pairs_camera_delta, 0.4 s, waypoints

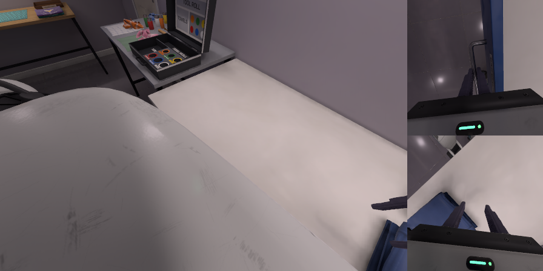R 422 200 305, 0 57 82, 13 -81 57, 60. L -407 175 653, 0 57 82, 79 -50 35, 12. Base. Head 45 55. Camera 1356, 0 -57 -82

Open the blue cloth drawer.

R: position x=+0 y=+0 z=+0 | L: position x=-12 y=+5 z=-4 rotation rx=-0.3 ry=-0.4 rz=+0.3 grip=-4 | base forward=+0 left=+0 turn_left=+0.0
